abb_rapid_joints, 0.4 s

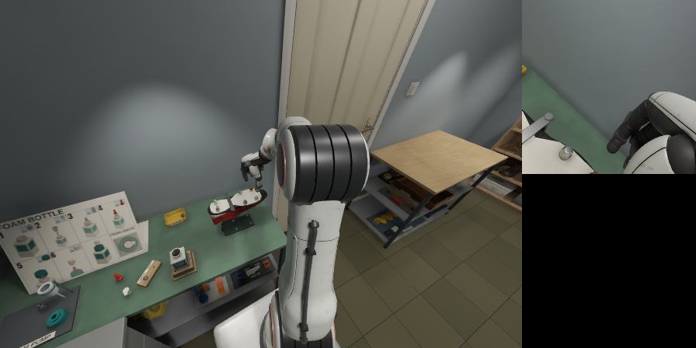R joints 25 11 112 25 41 -68, 601 -143 237, -7 5 -100, 99 15 -6, 47, tips 21 19 176, 22 113 177, 9 62 105, -14 57 94, -30 55 84. Torso joints 559. Base. Camera 16 116 835, 67 -36 -65, -47 -88 0
MoveAbsJ [24.5,10.6,111.6,25.2,41.1,-67.8], vmax, fine, tool0;
g_MoveTo 47.0;
Set_thumb [21.4,19.4,176.2];
Set_index [21.6,113.4,176.9];
Set_middle [9.0,62.0,105.4];
Set_ring [-13.9,57.1,93.8];
Set_little [-30.1,55.4,84.2];
Set_torso [558.7];
Set_base [0.0,0.0,0.0];

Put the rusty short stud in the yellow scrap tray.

MoveAbsJ [20.1,9.4,111.5,5.2,36.9,-33.2], vmax, fine, tool0;
g_MoveTo 29.1;
Set_thumb [22.1,28.8,160.1];
Set_index [24.0,95.1,156.6];
Set_middle [9.0,62.0,104.9];
Set_ring [-13.9,57.1,93.6];
Set_little [-29.9,55.4,83.8];
